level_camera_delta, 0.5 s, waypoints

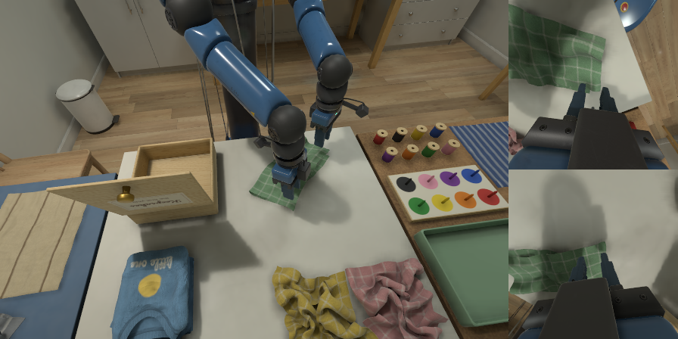R 80 546 324, 13 99 -7, -50 0 -86, 29. L 191 549 506, 6 100 -4, 60 0 80, 29. Base. Camera 609, -3 81 58, 100 4 0

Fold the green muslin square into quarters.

R501528500 L500527500 B500500500
